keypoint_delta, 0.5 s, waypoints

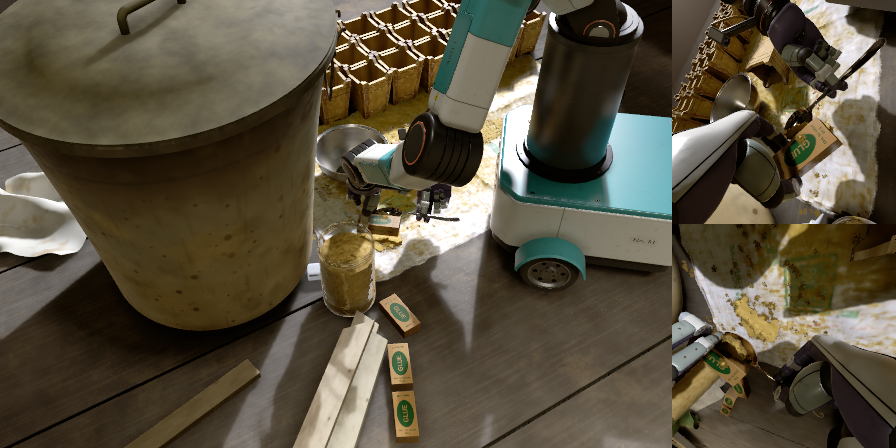R 144 1118 1081, -18 6 -98, -3 100 7, 0, tips 15 41 121, 24 53 121, 6 55 122, -8 29 64, -17 31 56. L 17 1113 1067, -16 96 -24, -18 -27 -95, 36, tips 15 -19 122, 24 -71 123, 6 -71 122, -8 -28 65, -16 -31 57. Camera 1204, -3 72 69, 100 4 0

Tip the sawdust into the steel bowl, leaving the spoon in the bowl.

R503520501499452506495452499t502511495i499495498m500495498r500500499l500500501 L501489502502503513497495486t501490498i499508499m500504499r500500498l501500501
